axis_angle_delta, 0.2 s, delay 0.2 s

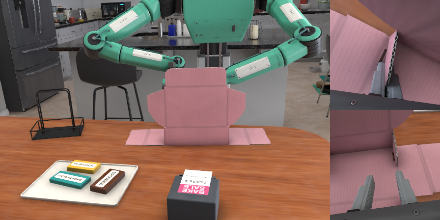R 440 -209 109, 78 -5 -62, -1 -100 6, 36. L 546 -20 17, 30 8 -95, 25 -97 0, 3. Base. Camera 1712 -165 542, -94 -6 -33, -5 100 -5

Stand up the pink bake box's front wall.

right position: -2.3 -1.7 -0.4; rotation: -0.07 -1.00 0.05 18.2
left position: 0.2 0.3 -0.9; rotation: 0.96 -0.01 0.28 0.6; gripper: 0.5
base: 0.0 0.0 0.0
